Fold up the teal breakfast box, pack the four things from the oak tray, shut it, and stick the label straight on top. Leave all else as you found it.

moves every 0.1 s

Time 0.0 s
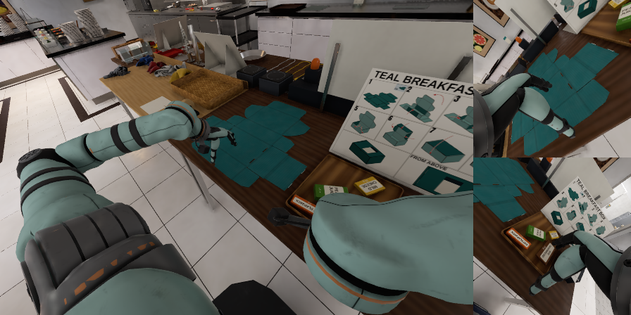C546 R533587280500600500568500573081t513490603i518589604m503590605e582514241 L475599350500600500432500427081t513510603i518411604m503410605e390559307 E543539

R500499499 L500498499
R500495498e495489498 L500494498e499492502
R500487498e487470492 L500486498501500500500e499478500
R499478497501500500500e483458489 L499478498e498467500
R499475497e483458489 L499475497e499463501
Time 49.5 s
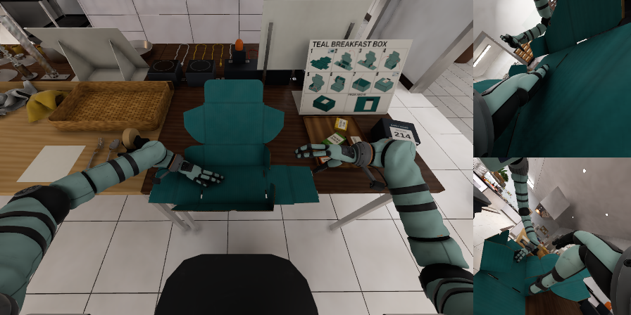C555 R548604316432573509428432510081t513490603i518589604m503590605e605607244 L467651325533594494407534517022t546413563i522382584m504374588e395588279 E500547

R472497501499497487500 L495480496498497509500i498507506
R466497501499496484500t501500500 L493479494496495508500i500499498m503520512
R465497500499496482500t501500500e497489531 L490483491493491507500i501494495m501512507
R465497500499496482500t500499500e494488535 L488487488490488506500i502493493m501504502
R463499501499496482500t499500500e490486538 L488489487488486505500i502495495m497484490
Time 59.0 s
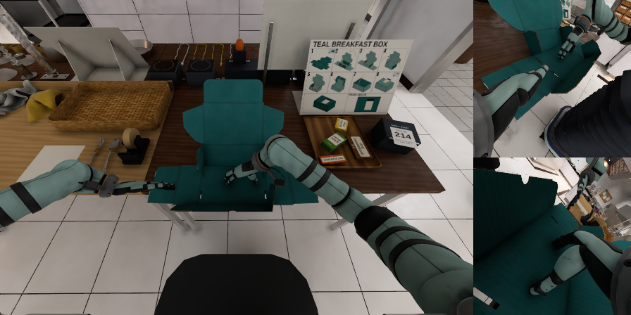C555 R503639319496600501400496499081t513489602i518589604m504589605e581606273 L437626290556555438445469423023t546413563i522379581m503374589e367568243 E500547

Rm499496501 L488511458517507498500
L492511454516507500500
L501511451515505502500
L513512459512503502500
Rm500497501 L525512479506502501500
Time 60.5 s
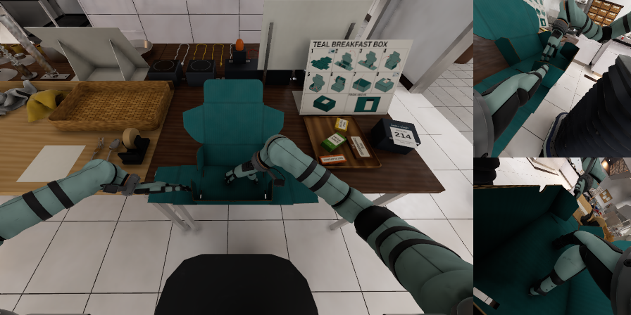C555 R503639319497600501400497499081t513489602i518589604m504589605e581606273 L450628292549553431428480434023t546413563i522380583m503373589e372579249 E500547

L517491508492508498500i501498498
L517493504492508498500i501498497m500501500
L517494501492508499500
Rm500497501 L518497497493509499500i501500499m500497496
Rt502505501 L518500493494510499500i501500500
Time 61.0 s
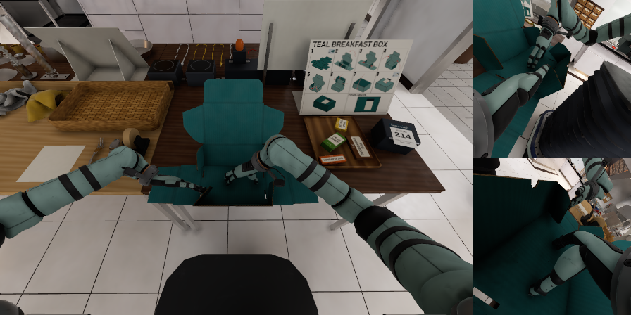C555 R503639319497600501400497499081t513489602i518589604m504589605e581606273 L459625293538540416417474450022t546413563i523380583m503375591e379583261 E500547

L516503489495509500500i500501500m501495493
L512506487496508501500m501495493
L510506486496507500500m501496494
L505503492498503500500i500497497m500497494
Rt502505501 L496496505502497500500m500498495
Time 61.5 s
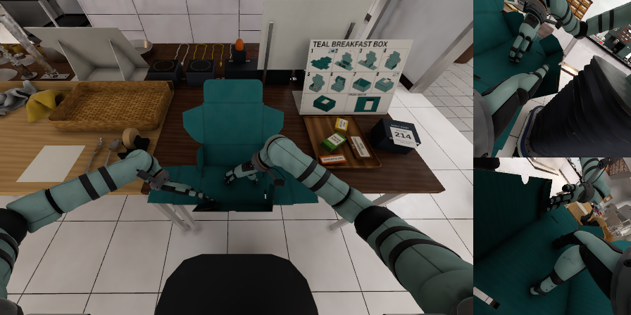C555 R503639319497600501400497499081t513489602i518589604m504590605e581606273 L463627288529535411413471460023t546413563i522382584m504371586e383586266 E500547

Rm499497501 L487492513505492500500m500498495
L481493513507488501500i500500499m500500498
L479497509509487501500i500500499m500498496
L478501504511488501500m500502503
Rm500497500 L478504498511489502500i500501500
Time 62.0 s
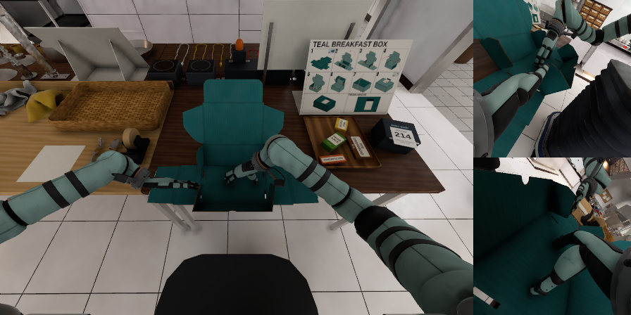C555 R503639319497600501400497499081t513489602i518589604m503590605e581606273 L453627293546549426425478438024t546413563i522382585m504370583e375581256 E500547

L478507491511489503500i500497497m499503505
L478508487512489503500
L480507486514490502500m500500501
L481505487515491501500i500500499m500499500
L482505487515491501500i500500499
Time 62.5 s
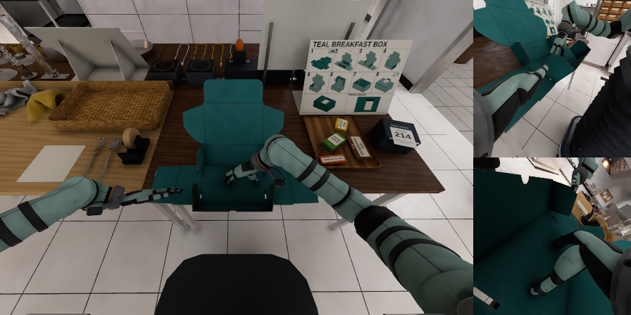C555 R503639319497600501400497499081t513489602i518589604m503590605e581606273 L441631288556567452439494421024t546413563i522381584m504371586e367575236 E500547

L484505488513492502500e495490468
Rm500498501 L487504491510494502500i500501500e497492476
L491502494507496501500i500497496
Rm500497502
hold
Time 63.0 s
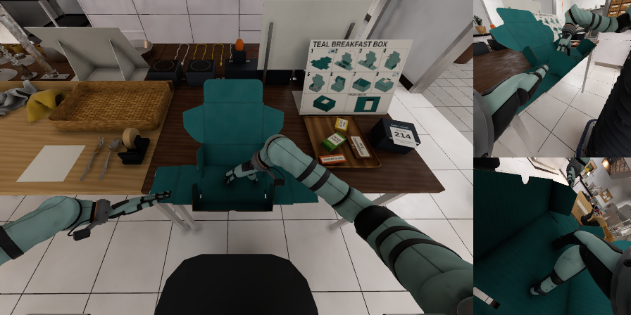C555 R503639319497600501400497499081t513489602i518589604m503590605e581606274 L436633285558574467446505416023t546413563i522382585m504371586e366571224 E500547

hold
Li500501500
Li501498497
hold
Rm500498501 L501499500
hold
L501499500
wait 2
Rm500498500
hold
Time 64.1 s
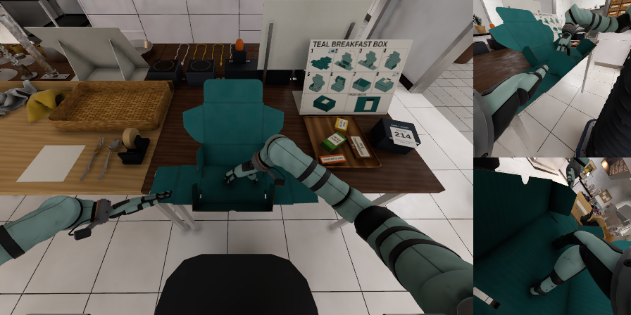C555 R503639319496600501400496499081t513489602i518589604m503590606e581606273 L436633285558574466446504416023t546413563i522382585m504371586e366571224 E500547

hold
hold
hold
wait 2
L498502494504498501500
L495506488509495502500
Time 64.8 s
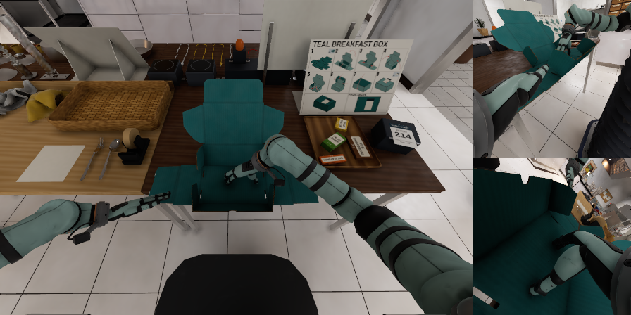C555 R503639319497600501400497499081t513489602i518589604m504590605e581606273 L435634283558576471448507415023t546413563i522382585m504371586e366571222 E500547

L492509484513493503500
L491511481515493505500
L491513482516492506500
Rm500498501 L492515486516493507500
L494518491515494509500
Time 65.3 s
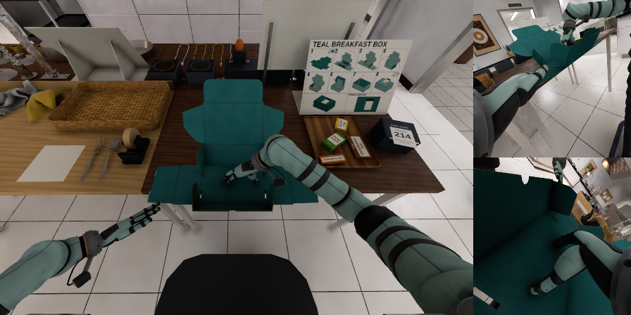C555 R503639319497600501400497499081t513489602i518589604m503590605e581606274 L430642276552585502458528414023t546413563i522382585m504371586e373577199 E500547

L497519495514495511500
L497520498514495511500
L497520499515495511500
L498520500515495512500
L499520503513495511500
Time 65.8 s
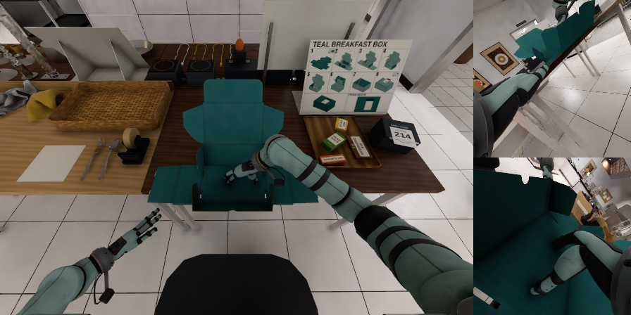C555 R503639319497600501400497500081t513490602i518589604m503590605e581606274 L428654277532590531458542420023t546413563i522382585m504371586e390590183 E500547

Rm500497501 L501516513511495509500
L504510522509496507500
L504495523504498504500e491505516
Rm500497502 L504480520500500501500e465487522
L506471515497504496500m500502502e459479525
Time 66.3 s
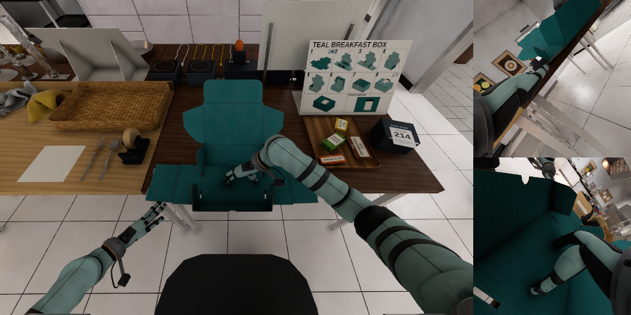C555 R503639319497600501400497500081t513490602i518589604m503590605e581606274 L429653288524588540458547422023t546413563i522382585m504371587e392596188 E500547

L508468511495507492500m500502502e464479524
Rm500497501 L510468509494508490500e471481524
L512470509493508489500m500498497
L513472508491508490500i500496495m500498497
L515475505490509492500i500496494
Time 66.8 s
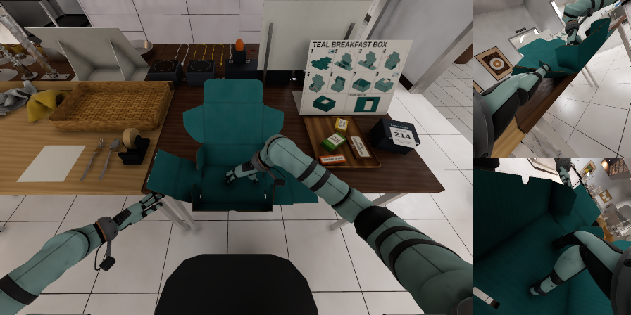C555 R503639319496600501400496499081t513490602i518589604m503590606e581606273 L436637291544587522454543422023t546413563i522383586m504372586e376585202 E500547

L517477504489508493500i501495493
Rt503505500m500497500 L518478504488508493500
L518480503488508494500i502496493
Rt503505501 L519482503488507495500i502497494
Rt503505501 L519484502487507496500i502497494
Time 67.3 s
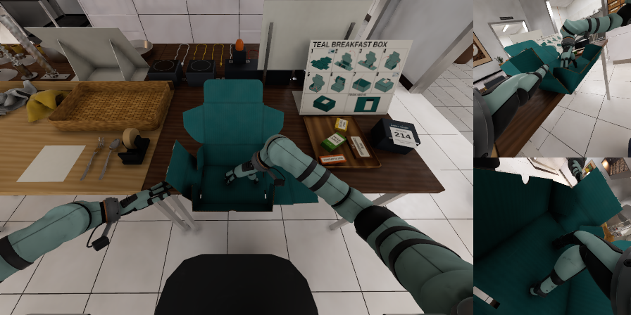C555 R503639319497600501400497499081t513489602i518589604m504590605e581606273 L446627292555583495447530421024t546413563i522380582m504371585e368576220 E500547

L519486502486506497500i501500498
L519487502486506498500i501498494
Rt503506501 L519489503486506499500
L519492502488505500500i501497493
L519494501490504501500i501498495
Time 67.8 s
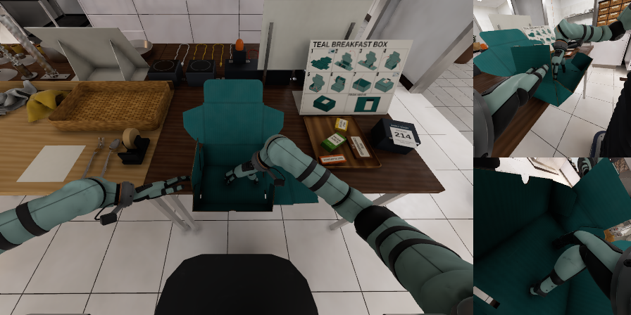C555 R503639319497600501400497499081t513489602i518589604m504590605e581606273 L456622292555578469439511421025t546413563i523378577m504371585e367573237 E500547

L518496501492504502500i501499498
L515497501495503502500i500501503m500501501
Rm499497502 L502499500501500500500i499502505
L488501498506498499500i499502505m501501502
Rt503506502m499496502 L481503497510496498500m501500500
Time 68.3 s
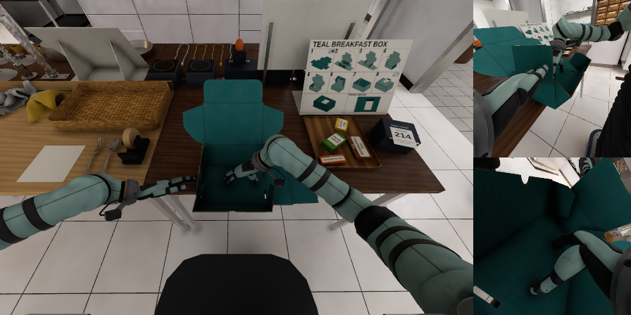C555 R503639319497600501400497499081t513490602i518589604m504590605e581606273 L456622292554578469439511421025t546413563i522379580m503372586e367573240 E500547

L478505497513495499500
L479507497513495500500i500501501
L483509498513495501500i500501502m500499499
L484510498513494502500
Rm500497500 L484510498513494502500
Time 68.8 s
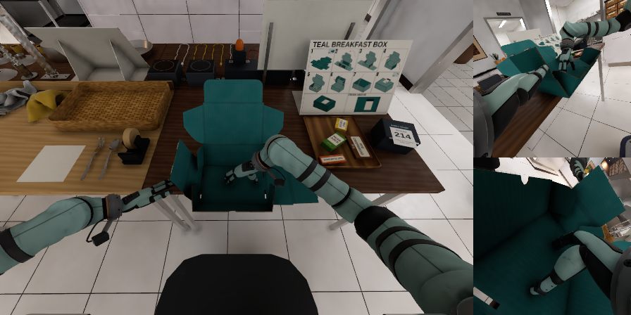C555 R503639319496600501400496499081t513489602i518589604m503589606e581606273 L446627292556583495447530420025t546413563i522380582m504371585e367575223 E500547

Rt503506501 L484512497513494504500i501500500
Rm500497500 L484515496512494505500
Rt503505501 L485516491509495505500
L487514484506496504500
L492507471499502501500
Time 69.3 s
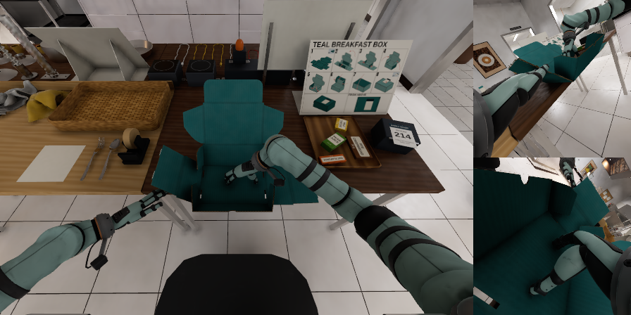C555 R503639319497600501400497499081t513489602i518589604m503590605e581606274 L437635287550586513452540422025t546413563i523380582m504371585e373582205 E500547

L498501460493508498500
L501498463491508497500
L502498472493507497500
Rm500497501 L501499485496504498500
L501499495
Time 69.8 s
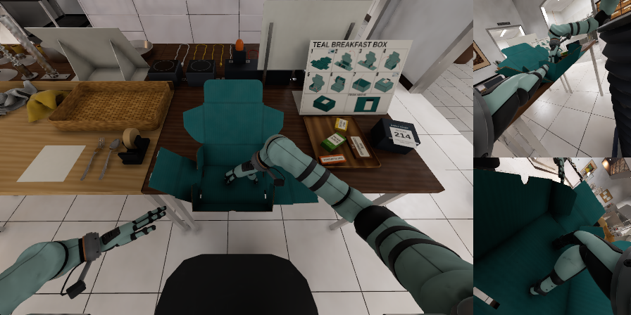C555 R503639319497600501400497499081t513489602i518589604m503590605e581606274 L437635272554584499445534424025t546413563i523380582m504371585e374577196 E500547

hold
hold
Rt504505500
hold
Rt504505501m500497502
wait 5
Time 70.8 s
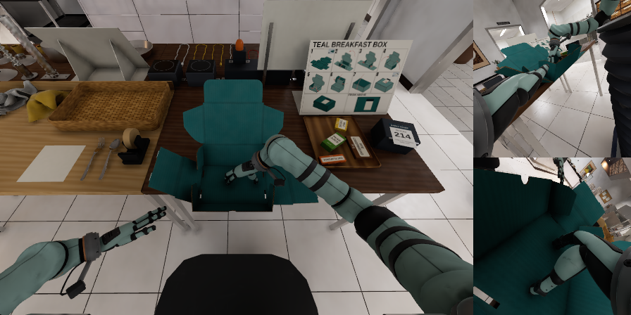C555 R503639319496600501400496499081t513490602i518589604m504590606e581606273 L437635272554584498445534424025t546413563i523380582m504371585e374577196 E500547

Rm499497500
hold
hold
hold
hold
Rm500497501
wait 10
R500490498499501501500
R499475498e503494506
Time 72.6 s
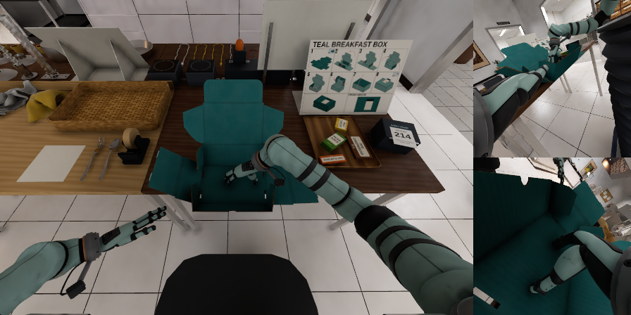C555 R503638319497600500400497500081t515492603i518589604m503588606e582605274 L437635272554584498445534424025t546413563i523380582m504371585e374577196 E500547

R500457499t499500501m500501500e505486513
R503447498t497497500
R507444498499501501500
R511448499498504502500t498497500m500501499
R514464500496509505500
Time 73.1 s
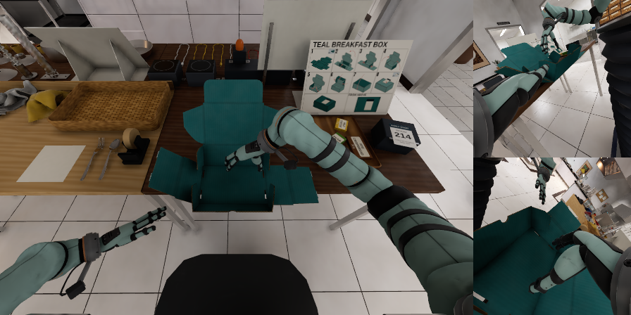C555 R505612318495600500400495503081t514491603i518589604m503589606e588594282 L437635272554584498445534424025t546413563i523380582m504371585e374577195 E500547

R515481500494513508500t499499500e515501490 L502498499499501500500
R515491500493515509500m500501500e514509484 L508497496496503499500
R515495499493515509500e514509482 L516496493493505498500
R515496500493515509500e513509481 L524495491490507497500
R515496500493515508500e512508480 L528493489487509496500
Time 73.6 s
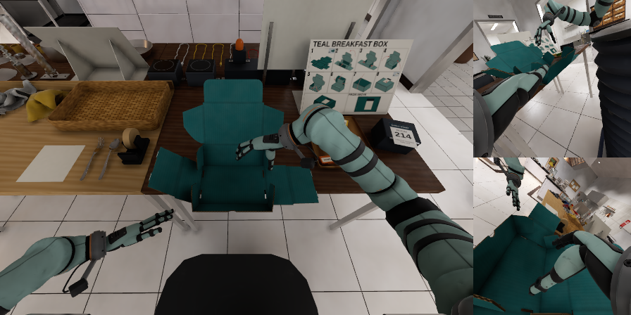C555 R513606318478597491407481531081t513490603i518589604m503590605e596597274 L443633269556582486440528425025t546413563i523379582m504371585e371575202 E500547

R514496499493516508500e511508480 L530493488486510496500
R514496499493516509500e511508479 L531493488486509496500
R515496499493515509500e510508479 L538494491488508496500
R515495499493515508500e508508479 L546495493491507497500
R514496499493515508500 L550496497495504499500
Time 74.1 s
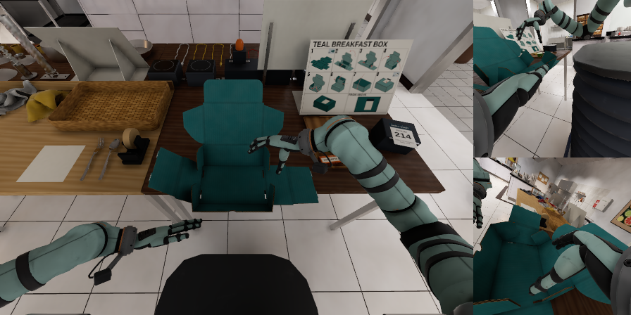C555 R520604318459591488424474560081t513490603i518589604m503590605e602601263 L463631263556572459430515430025t546413563i523379582m504371585e369580221 E500547

R514496499493516509500 L551497501
R514496499494516509500 L552497502500500499500e529547519
R514496499494515508500 L553497502e538551512
R514496498493515508500 L552498502e543548511
R514496498493515509500 L550498503e545542511
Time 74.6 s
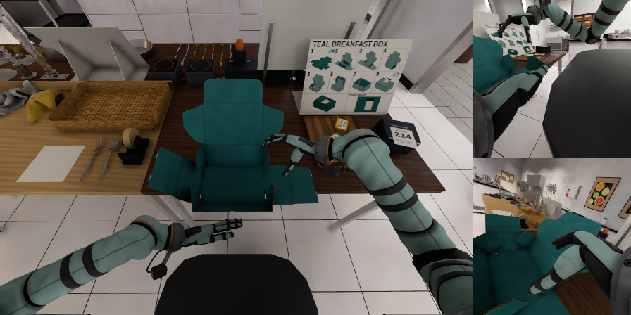C555 R527602318442581492450473582081t513490603i518589604m503590605e605605251 L491630264556571457429514431025t546413563i523379582m504371585e385604232 E500547

R513496499494516509500 L541498502e540532509
R513496499493516509500 L530498501e530521506
R513499500492514509500 L516498500e517510502
R512502503491512510500
R510506506489509511500
